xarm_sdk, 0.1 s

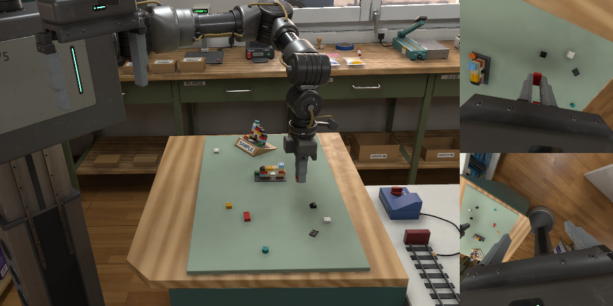R 455 -40 1362, 0 0 -100, 0 -100 0, 110. L 414 496 967, 0 0 -100, 77 -64 0, 15. Base. Camera 970 -316 1545, -63 63 -46, 72 70 -3
right.set_servo_cartesian([455.2, -40.1, 1361.8, -180.0, 0.1, 0.0])
right.set_gripper_position(850)
left.set_servo_cartesian([413.7, 495.9, 966.9, 179.8, -0.1, 50.0])
left.set_gripper_position(114)
base.move(0.0, 0.0, 0.0)

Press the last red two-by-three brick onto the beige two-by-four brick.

right.set_servo_cartesian([455.0, -40.7, 1361.8, -180.0, 0.0, 0.0])
left.set_servo_cartesian([349.3, 524.0, 966.8, 179.8, 0.0, 46.4])
left.set_gripper_position(52)
